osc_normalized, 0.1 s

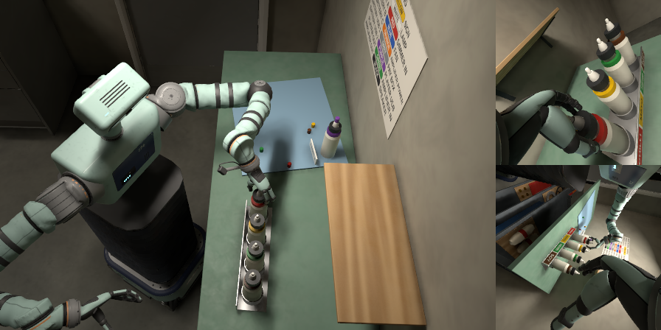R 406 -378 247, 84 9 -53, -10 99 0, 81, tips 13 -10 103, 18 89 104, 3 90 105. L 494 139 182, 0 0 -100, -99 14 0, 58, tips 13 -4 105, 20 -74 105, 5 -75 106. Base. Camera 792 -420 1306, -29 47 -83, 85 53 0

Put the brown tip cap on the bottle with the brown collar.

[0.000, 0.000, 0.000, 0.000, 0.000, 0.000, -1.00, 0.000, 0.000, 0.000, 0.000, 0.000, 0.000, 0.000, 0.000, 0.000, -0.002, 0.005, 0.072, 0.000, 0.002, -0.014, -0.44, 0.000, 0.000, 0.000, 0.000, 0.000, 0.000, 0.000, 0.000, 0.000, 0.000, 0.000, 0.000]
